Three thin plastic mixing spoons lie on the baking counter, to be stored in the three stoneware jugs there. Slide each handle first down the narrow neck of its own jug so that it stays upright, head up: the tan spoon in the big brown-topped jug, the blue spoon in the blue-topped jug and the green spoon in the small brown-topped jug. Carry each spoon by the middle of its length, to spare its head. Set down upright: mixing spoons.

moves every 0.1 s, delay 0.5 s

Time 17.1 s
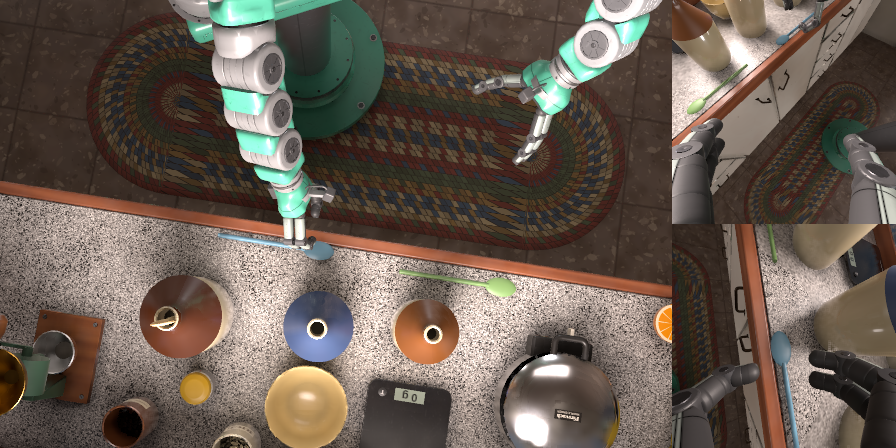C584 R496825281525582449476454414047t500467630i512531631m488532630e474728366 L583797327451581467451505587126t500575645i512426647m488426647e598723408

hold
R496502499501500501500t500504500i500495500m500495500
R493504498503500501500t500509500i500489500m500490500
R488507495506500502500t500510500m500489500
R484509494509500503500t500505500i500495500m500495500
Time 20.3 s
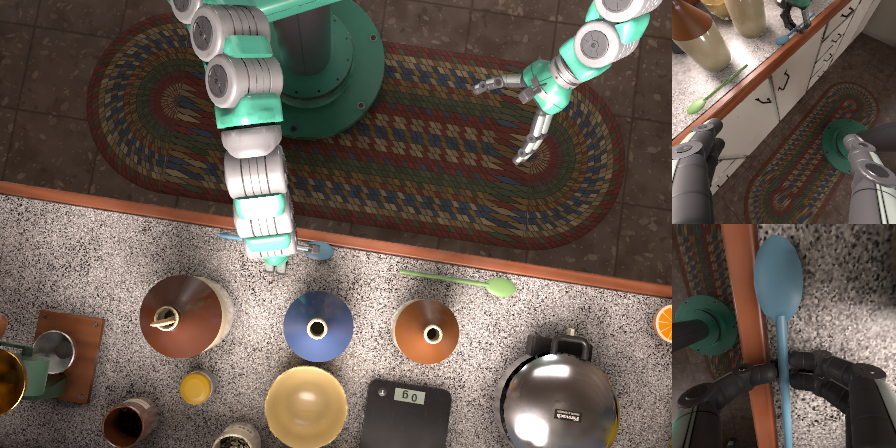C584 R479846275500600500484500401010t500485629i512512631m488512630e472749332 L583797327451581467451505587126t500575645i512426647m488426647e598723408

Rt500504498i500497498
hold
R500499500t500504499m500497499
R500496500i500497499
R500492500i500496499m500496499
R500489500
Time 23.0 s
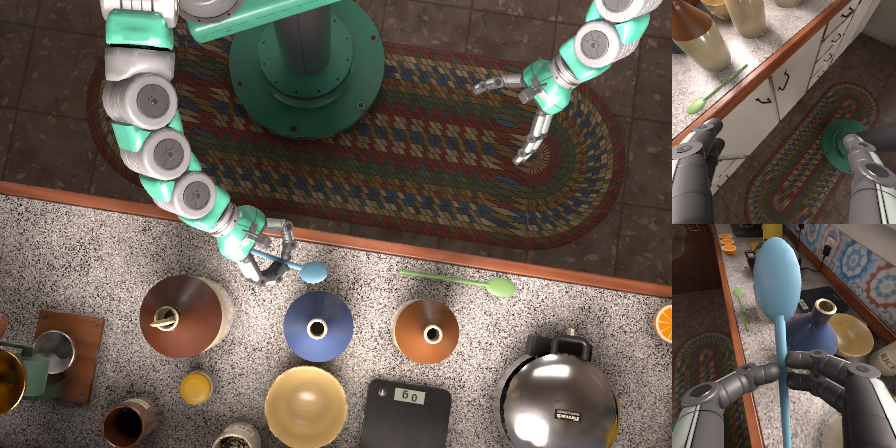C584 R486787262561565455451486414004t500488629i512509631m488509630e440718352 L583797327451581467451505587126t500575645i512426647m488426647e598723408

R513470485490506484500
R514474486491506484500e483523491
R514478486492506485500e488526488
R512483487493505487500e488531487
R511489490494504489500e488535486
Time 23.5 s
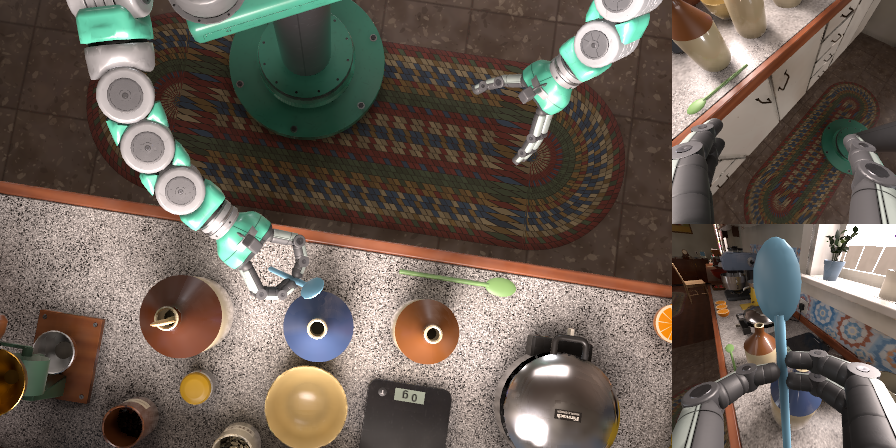C584 R492766253571535439438490422004t500488629i512509631m488509630e429719354 L583797327451581467451505587126t500575645i512426647m488426647e598723408

R507496493496503492500e493528490
R505498495497502495500e497518493
hold
hold
hold
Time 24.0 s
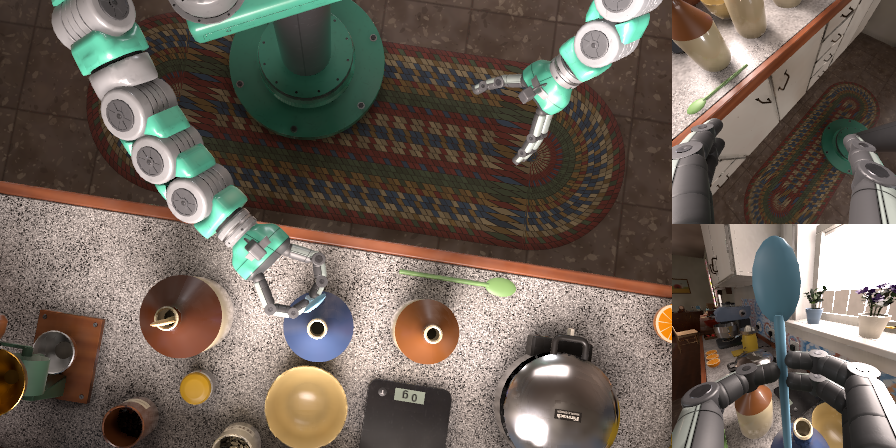C584 R499752245570505429429497430004t500488629i512509630m488509630e420731348 L583797327451581467451505587126t500575645i512426647m488426647e598723408

hold
R498500496
R497500491
R496503484501501501500
R495505479503501501500
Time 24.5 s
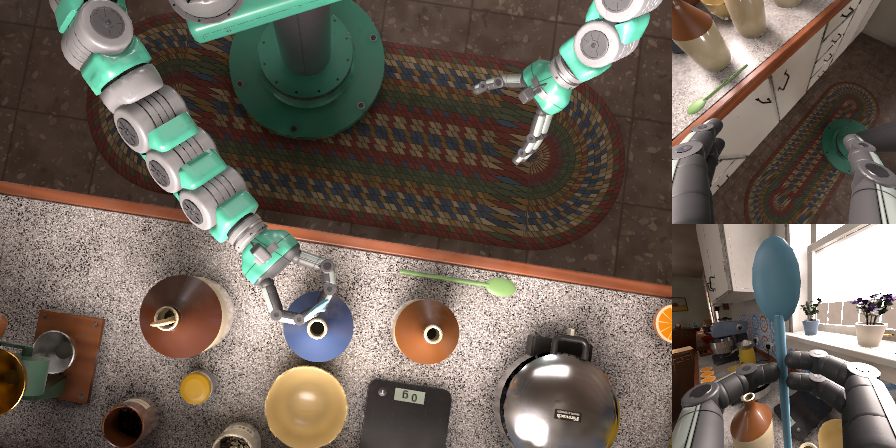C584 R501750243568496427427500432004t500488629i512509630m488509630e419739345 L583797327451581467451505587126t500575645i512426647m488426647e598723408

R496508482503500501500
R499513489502500501500
R500515495
R501513499
R500514501
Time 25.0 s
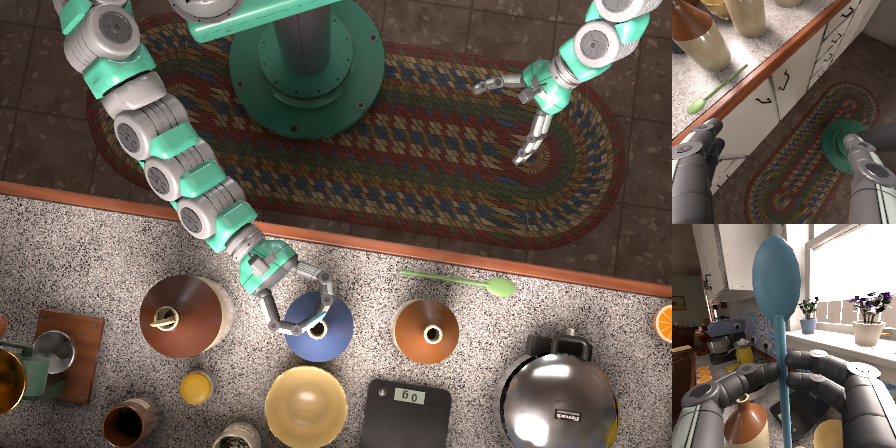C584 R500751238567498426426500433004t500488629i512509630m488509630e421738343 L583797327451581467451505587126t500575645i512426647m488426647e598723408

R500517501
R500523500
R500529500
R498532501
R499532501e495520495
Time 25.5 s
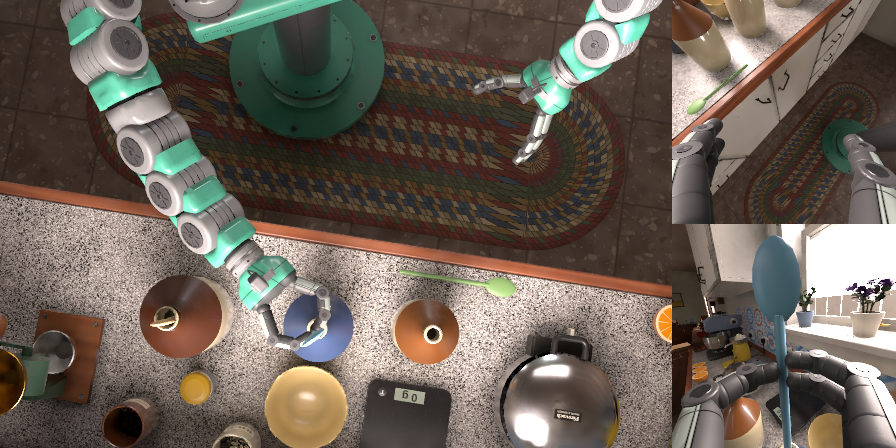C584 R499758234567500426426501433004t500488629i512509630m488509630e424739339 L583797327451581467451505587126t500575645i512426647m488426647e598723408

R498530501e498513494
R498527501e498513495
R499520501e499510496
R500514501501500501500e501504497
R501507500e501500498
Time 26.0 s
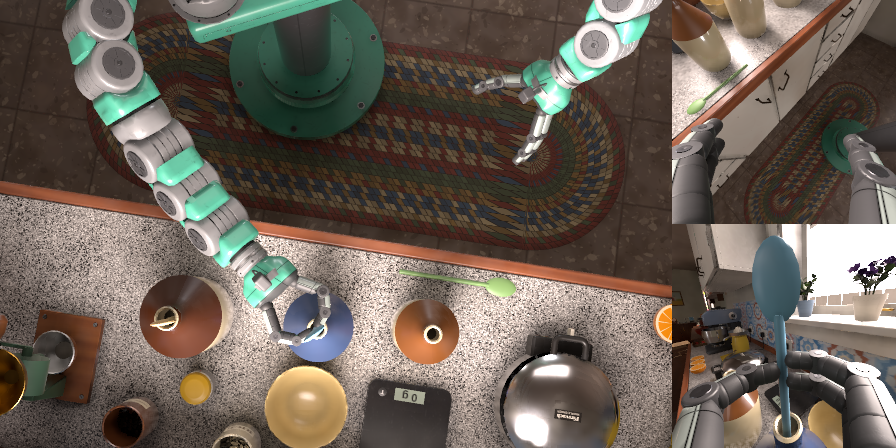C584 R499773234567500426426501433004t500488629i512509630m488509630e419751336 L583797327451581467451505587126t500575645i512426647m488426647e598723408

Re501499499
hold
R499500500
hold
hold
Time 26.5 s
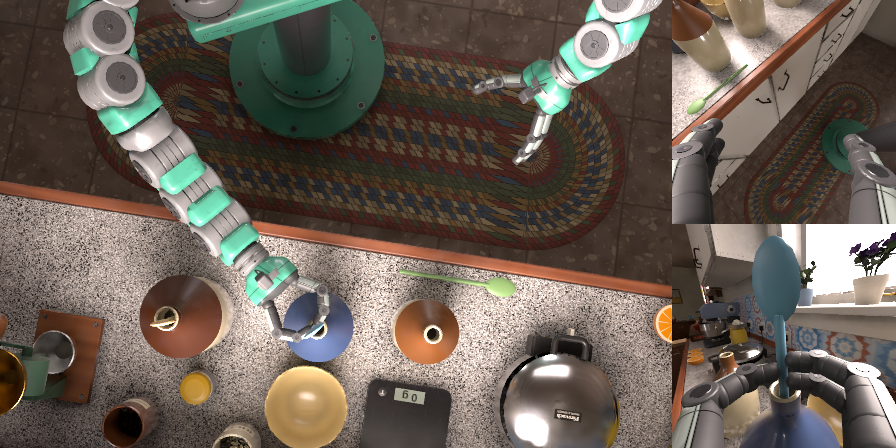C584 R499784235567501426426501433004t500488629i512509630m488509630e418757334 L583797327451581467451505587126t500575645i512426647m488426647e598723408

Rt500503498i500498499m500498499
Rt500499500i500499500m500499500
Ri500501500m500501500
Rt500498500i500502500m500502500
Rt500498500i500503500m500503500
Rt500497500i500503500m500503500
Rt500492500i500509500m500509500
Rt500488500i500515500m500514500
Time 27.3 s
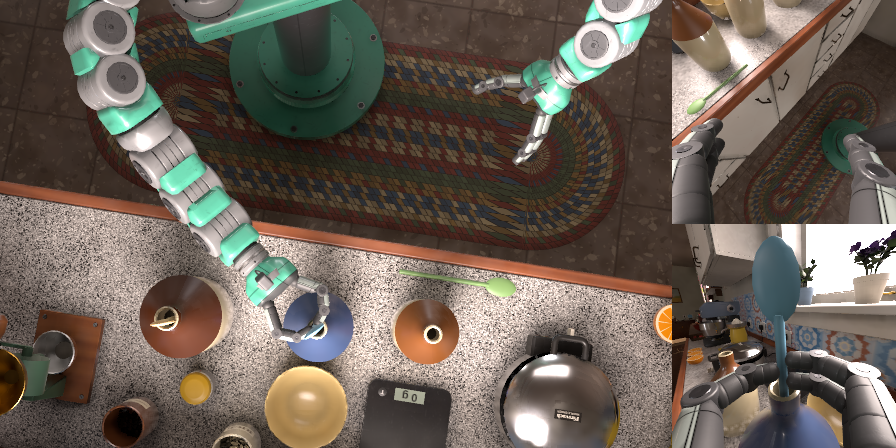C584 R498784235567501426426501433006t500487629i512509631m488509631e419757333 L583797327451581467451505587126t500575645i512426647m488426647e598723408

Rt500488501i500515500m500514500
Ri500510500m500510500
hold
hold
Rt500500499
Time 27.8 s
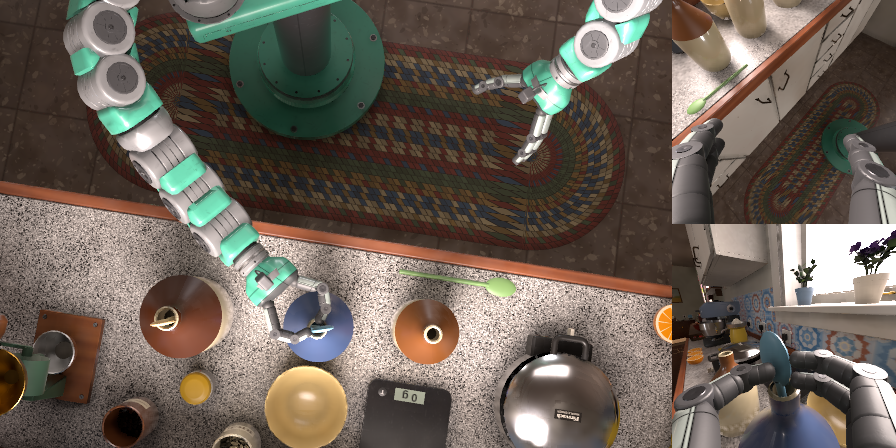C584 R498784235567501426426501433017t500481629i512515631m488515631e419757333 L583797327451581467451505587126t500575645i512426647m488426647e598723408

hold
hold
hold
hold
hold
R498499503t500496500i500504500m500504500
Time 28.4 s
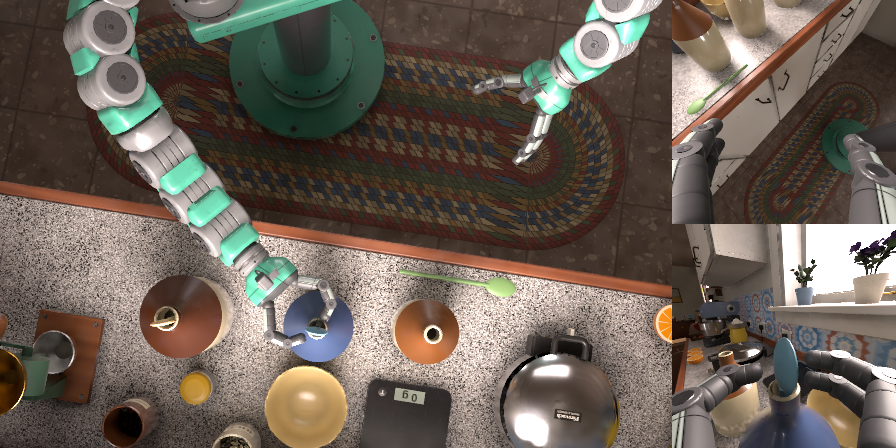C584 R498784235567501426426501433039t500471629i512528631m488527631e419757333 L583797327451581467451505587126t500575645i512426647m488426647e598723408

R495498507
R489497511e488495509
R485495516e484492513
R480493522502500502500e479486521
R476490527505499504500e477477528
R473486530507499506500e481465534
R474487530508499507500e491455535
R477488527507499507500
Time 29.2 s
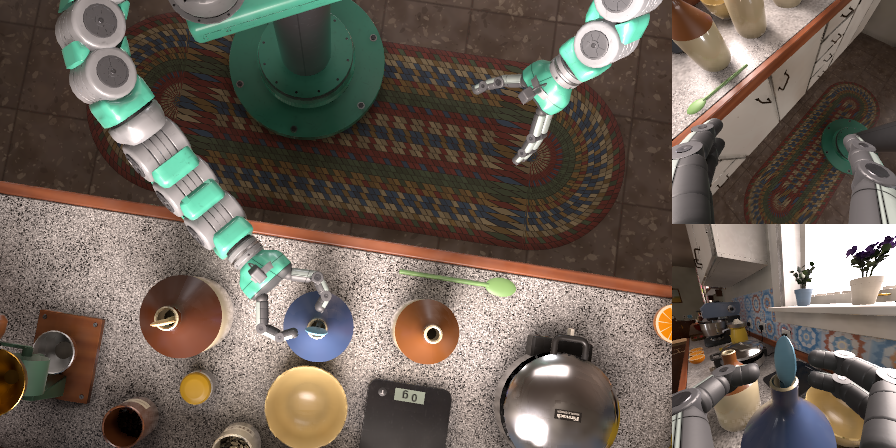C584 R495783238567501426426501433046t500468629i512531631m488531631e415757336 L583797327451581467451505587126t500575645i512426647m488426647e598723408

R481491521506500506500
R487494513504500504500
R493496508502499502500
R497499504
hold
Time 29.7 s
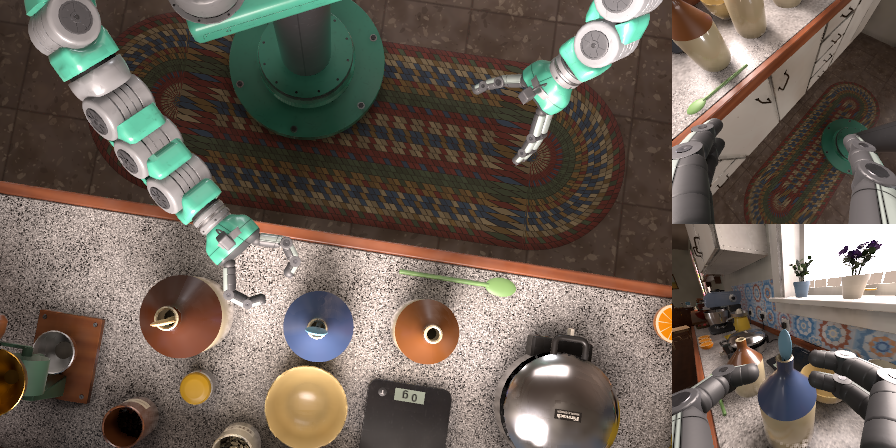C584 R482777253566515427426501433047t500467629i512531631m488531631e405743351 L583797327451581467451505587126t500575645i512426647m488426647e598723408

hold
hold
hold
hold
hold
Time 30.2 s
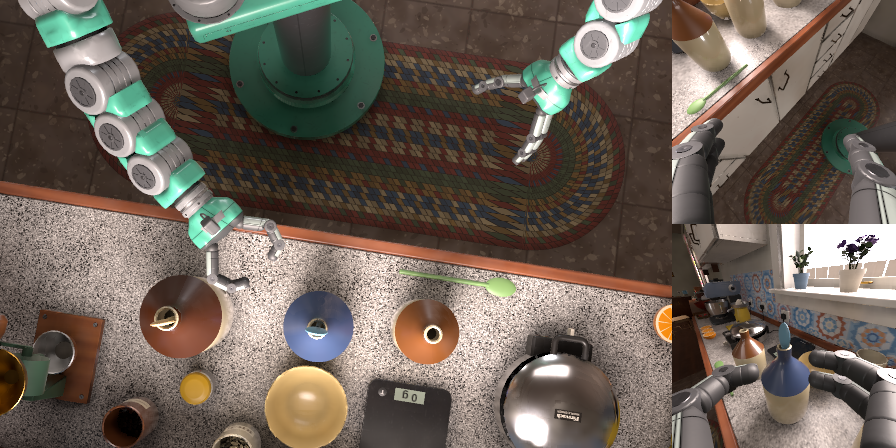C584 R476775258566522428426500433047t500467629i512531631m488531631e407731360 L583797327451581467451505587126t500575645i512426647m488426647e598723408

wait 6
L500501497500498501500t500494500i500506500m500506500
L499503494501496502500t500489500i500511500m500511500
L498505492501494503500t500488500i500512500m500512500
L498506490501491504500t500490500i500511500m500511500
L498506487502488505500t500493500i500511500m500511500
L498507485502485506500t500494500i500511500m500511500
L497509485502484507500t500495500i500511500m500511500
L496509485502484507500t500494499i500511499m500511499
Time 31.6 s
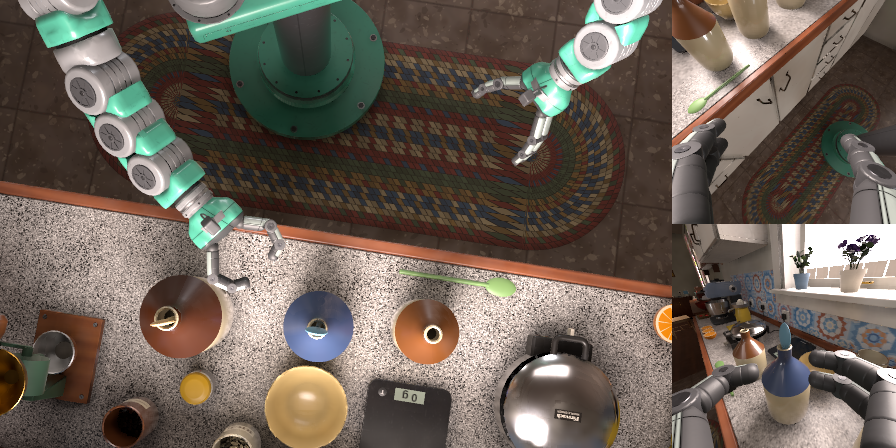C584 R477775259566521428426500433047t500467629i512531631m488531631e407731360 L582798326450580466449504586121t500570646i512432647m488432647e598724407

L496508485503484508500t500493500i500511495m500511495
L497507485503483508500t500492499i500512490m500512490
L497507485502483507500t500491500i500513485m500513485
L497508485502483507500t500491496i500512488m500512488
L496509486503483507500t500491493i500511493m500511493
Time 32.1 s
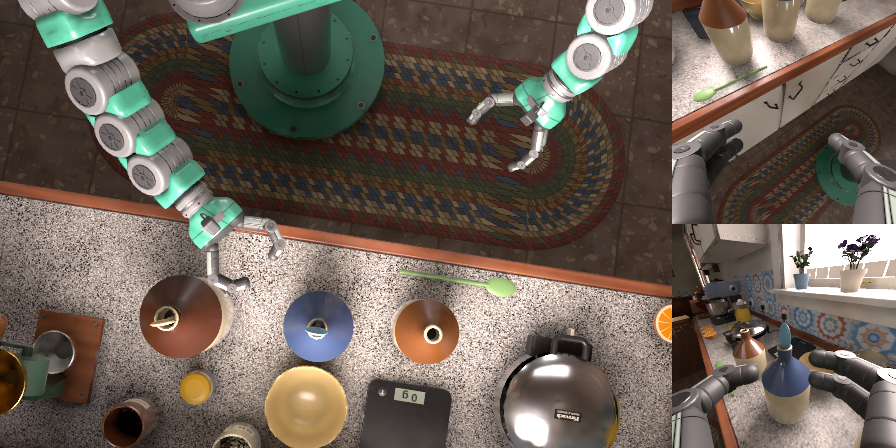C584 R477775259566521428426500433047t500467629i512531631m488531631e407731360 L581801318451576458430495571092t500557646i512448647m488448647e598727405

L496508485502483507500t500491490i500510498m500510498
L496507485502483507500t500488487i500506499m500506499
L496508485502483507500t500489490i500506499m500506499
L495508486503484508500t500491494
L496508485503483508500t500494498i500503500m500503500
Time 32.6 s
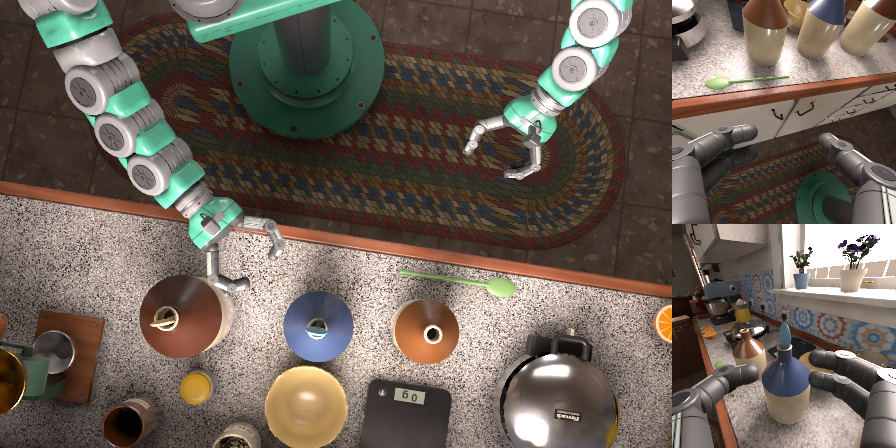C584 R477775259566521428426500433047t500467629i512531631m488531631e407731360 L579806310455572447413480546061t500546645i512468633m488468633e597729403

L496508485502483507500t500495500
L496508485502483507500t500494500
L495508485502483507500t500495499i500501499m500501499
L495508485503484507500t500498500i500501500m500501500
L495509484503484507500t500499499i500502499m500502499
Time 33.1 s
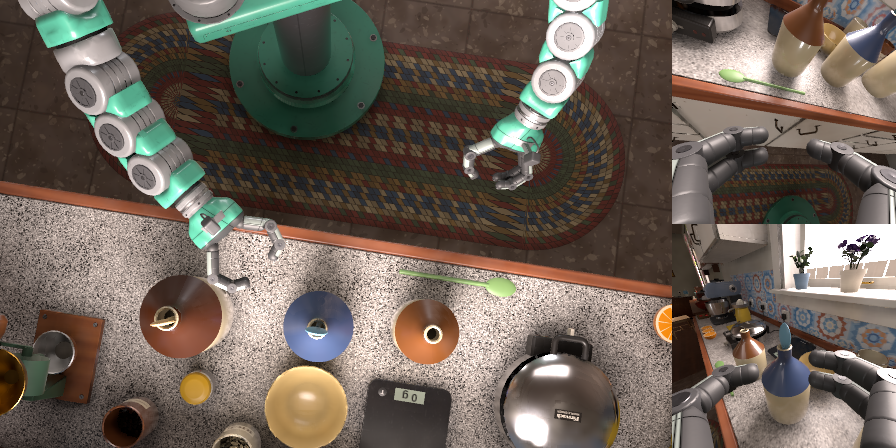C584 R477775259566521428426500433047t500467629i512531631m488531631e407731360 L577810301463569438408465516034t500530630i512478630m488478630e592730399

L495509484502483507500t500497499i500504499m500504499
L495509485502483507500t500499500i500499500m500499500
L496508484502483507500
L495508484503483507500
L495508484503483507500i500499501m500499501
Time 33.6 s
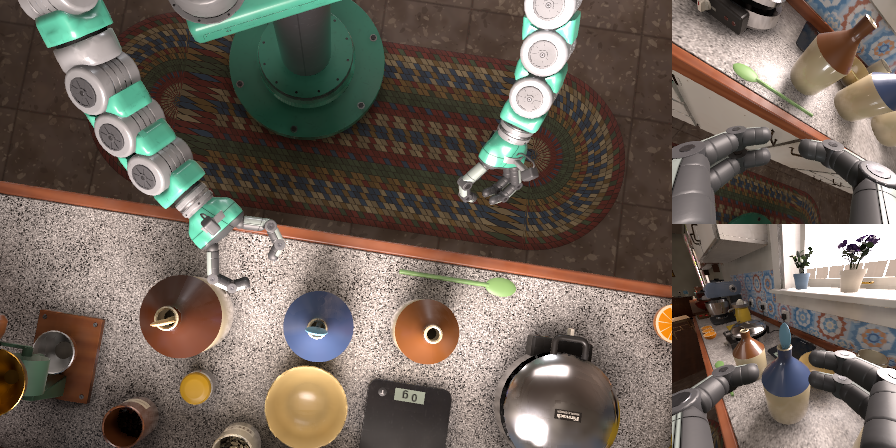C584 R477775259566521428426500433047t500467629i512531631m488531631e407731360 L575814293475568432413452485025t500522629i512480630m488480630e585731392

L496508484502483507500
L496509484502483507500
L496510485502483507500
L497511485503483507500
L498510485503484507500
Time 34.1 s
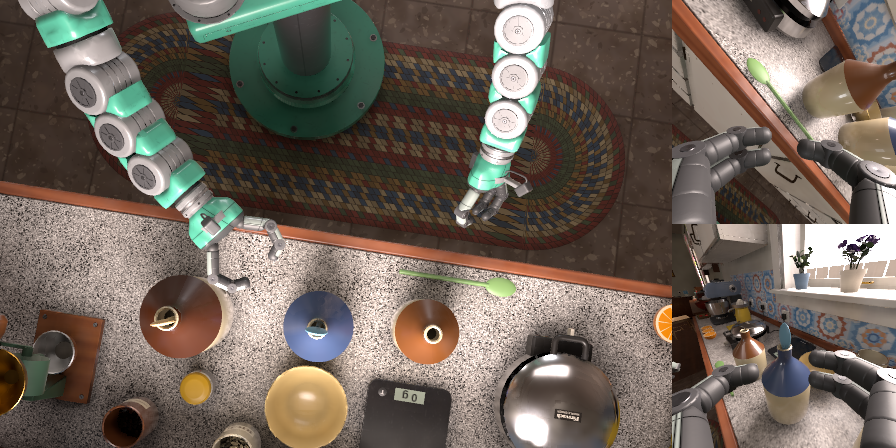C584 R477775259566521428426500433047t500467629i512531631m488531631e407731360 L573820284487570429430443456024t500521629i512480630m488480630e575732383

L497509486502485507500
L498507488501487506500
L499506492501489505500
L500505495501493503500
L499504496501496502500
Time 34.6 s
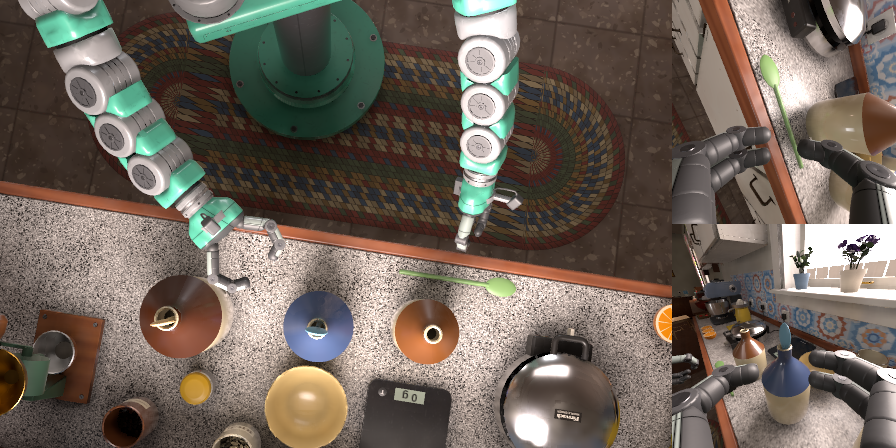C584 R477775259566522428426500433047t500467629i512531631m488531631e407731360 L572825275500572431457438435025t500521629i512480631m488480631e558735371

hold
hold
L500500500
hold
L500500499
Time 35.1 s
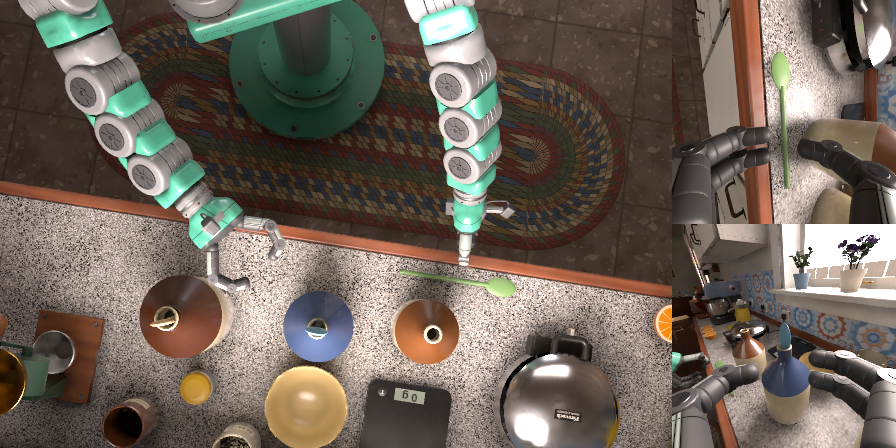C584 R477775259566521428426500433047t500467629i512531631m488531631e407731360 L571829269508575434478437426025t500521629i512480631m488480631e546740364

L501501497501500500500
L501503495503500501500
L502505491507500501500
L502508488510500502500
L501510486512500502500
L501509486513500503500
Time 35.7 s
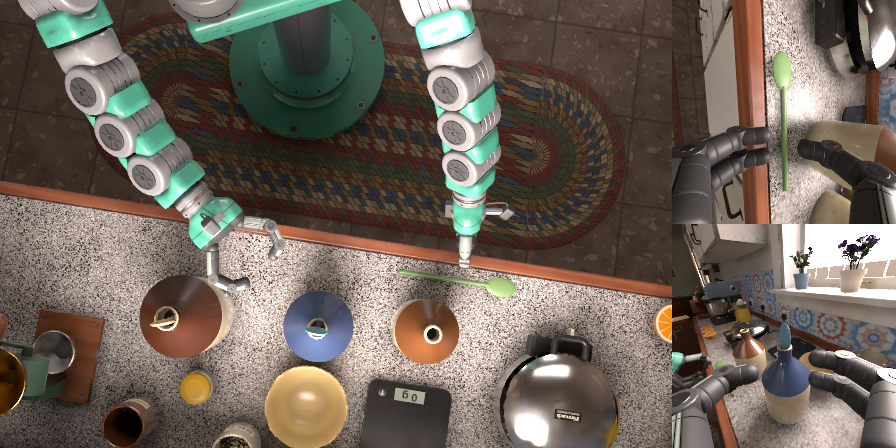C584 R477775259566521428426500433047t500467629i512531631m488531631e407731360 L571829269508575435480437425025t500521629i512480631m488480631e545741363

L502507488513501503500e534514477
L503506489512501503500e534512475
L503506489512500503500e530515474
R499500500 L503506490511500502500e527519473
L502507492511500502500e522523475
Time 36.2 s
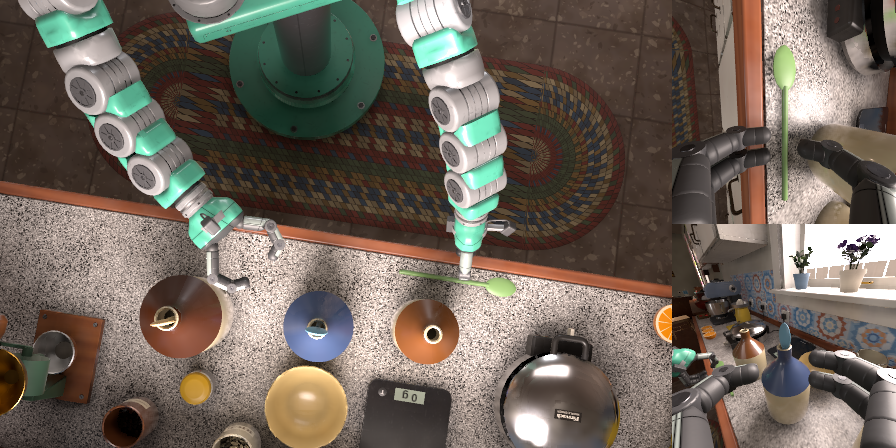C584 R477775259566521428426500433047t500467629i512531631m488531631e407731360 L571833264507584447482448416025t500521629i512480631m488480631e547749356

R500500500 L501506493510500502500e518526475
L502506495510500502500e515530475
L502506496509500502500e510530477
R500500500 L501506496507500501500e504529479
L499505496506500501500e499532478
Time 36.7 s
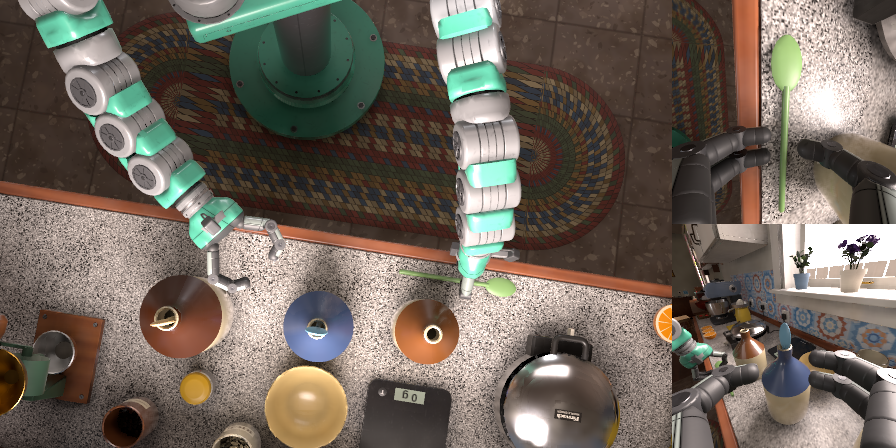C584 R477775259566521428426500433047t500467629i512531631m488531631e407731360 L572837259503595468483469407025t500521629i512480631m488480631e563758343

L500507498506500501500e496531481
L501511500504500500500e495515489
L500513501e496500497
L499508500e495492501
L500506500e496493501
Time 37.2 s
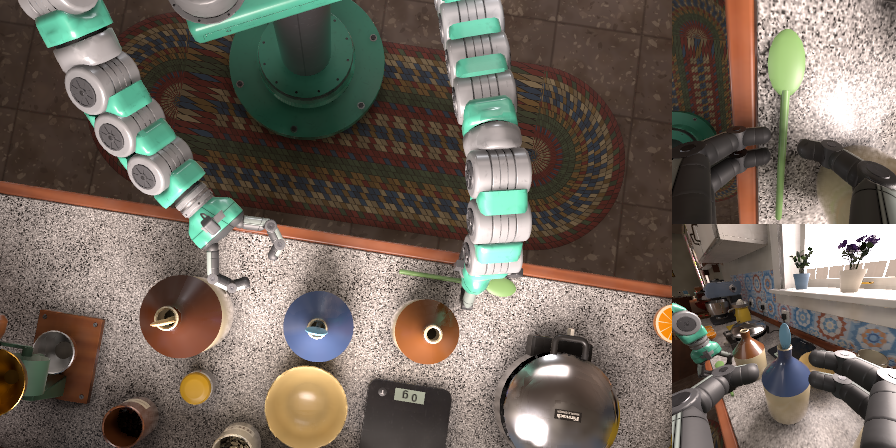C584 R477775259566521428426500433047t500467629i512531631m488531631e407731360 L573840256499599484484485402025t500521629i512480631m488480631e569773330

L500503500e498496500
Le499498500
hold
Li500499501m500499501
L500502499
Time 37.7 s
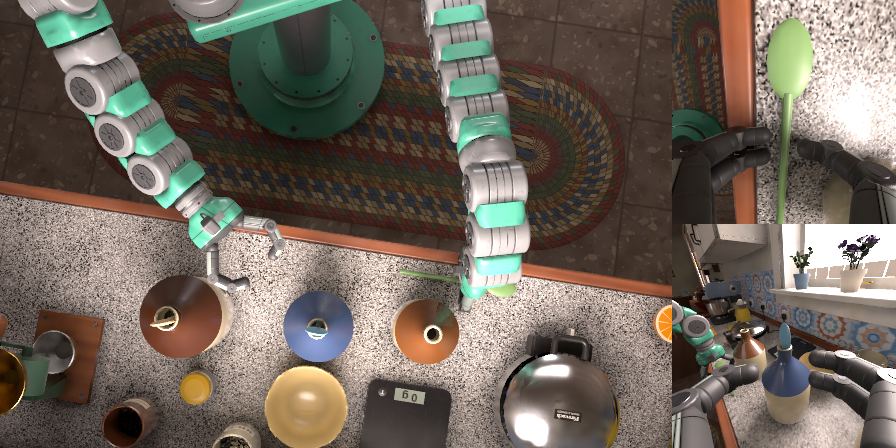C584 R477775259566521428426500433047t500467629i512531631m488531631e407731360 L573845256499600490484490402025t500521629i512480631m488480631e568779325

L500503499e497496500
Lm500498501e496495500
Li500499501
L500503500
Li500498501
hold
Lt500495500i500503501m500503501
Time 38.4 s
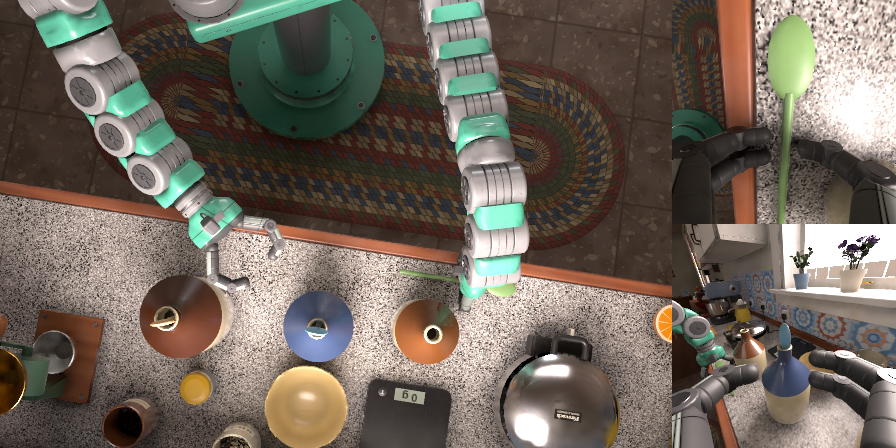C584 R477775259566521428426500433047t500467629i512531631m488531631e407731360 L573846256499600491484490402024t500521629i512480630m488480630e567778325

Li500504501m500504501
hold
Lt500497500i500504501m500504501
Lt500498500i500504501m500504501
Lt500498500i500504501m500504501
